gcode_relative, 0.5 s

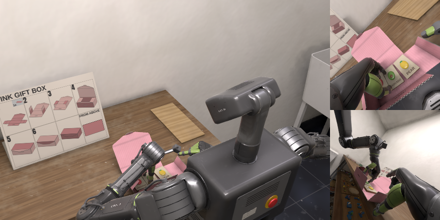R 375 -103 57, 39 72 -58, 29 50 82, 71, tips 15 -12 123, 15 104 124, 6 44 74, -10 40 66, -21 39 59. L 410 66 28, -12 1 -99, -98 13 12, 22, tips 15 -21 124, 15 -73 126, 6 -43 74, -10 -40 66, -21 -39 60. Base. Camera -503 638 1166, 66 -46 -60, -54 -84 5

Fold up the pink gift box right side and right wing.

T1 G91 G1 X10.7 Y32.0 Z-4.6 A2.3 B-0.8 C-3.1 S71.5
T2 G91 G1 X0.0 Y0.2 Z0.6 A0.0 B0.0 C0.0 S27.8
T2 M100 (index) 0.2 1.2 -0.2
